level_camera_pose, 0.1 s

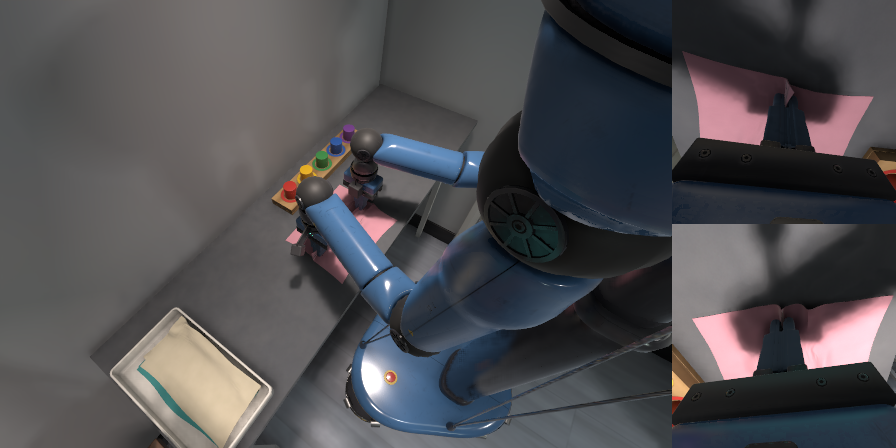R 66 734 569, 0 100 1, 80 1 -60, 2. L -49 734 419, 0 100 0, -80 0 60, 3. Base. Camera 748, -1 83 56, 100 1 0
R516684392500600501580501440002 L488684355500600500420500560003 B500500500

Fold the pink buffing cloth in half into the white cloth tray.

R516683392499600500580501439001 L488683355500600500421500561002
